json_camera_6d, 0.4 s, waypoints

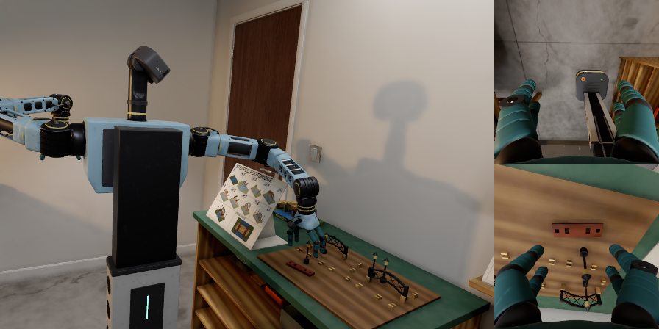R 206 285 1179, 5 95 31, -70 -19 69, 92, tips 18 -54 131, 19 54 131, -19 54 131, -19 -54 131. L -772 -34 1397, -9 98 18, 85 -2 52, 112, tips 19 66 131, 19 -66 131, -19 -66 131, -19 66 131. Base. Camera 567, 9 -98 -18
{"right": {"position": [0.206, 0.285, 1.179], "rotation": [-0.717, 0.250, -0.651, -0.695, -0.188, 0.694], "gripper": 0.092, "thumb": [0.018, -0.054, 0.131], "index": [0.019, 0.054, 0.131], "middle": [-0.019, 0.054, 0.131], "ring": [-0.019, -0.054, 0.131]}, "left": {"position": [-0.772, -0.034, 1.397], "rotation": [-0.513, -0.200, 0.835, 0.854, -0.016, 0.521], "gripper": 0.112, "thumb": [0.019, 0.066, 0.131], "index": [0.019, -0.066, 0.131], "middle": [-0.019, -0.066, 0.131], "ring": [-0.019, 0.066, 0.131]}, "base": [0.000, 0.000, 0.000]}

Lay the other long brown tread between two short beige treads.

{"right": {"position": [0.199, 0.345, 1.191], "rotation": [-0.717, 0.250, -0.651, -0.695, -0.188, 0.694], "gripper": 0.093, "thumb": [0.018, -0.054, 0.131], "index": [0.019, 0.055, 0.131], "middle": [-0.019, 0.054, 0.131], "ring": [-0.019, -0.054, 0.131]}, "left": {"position": [-0.772, -0.034, 1.397], "rotation": [-0.513, -0.200, 0.835, 0.854, -0.016, 0.521], "gripper": 0.112, "thumb": [0.019, 0.066, 0.131], "index": [0.019, -0.066, 0.131], "middle": [-0.019, -0.066, 0.131], "ring": [-0.019, 0.066, 0.131]}, "base": [0.000, 0.000, 0.000]}
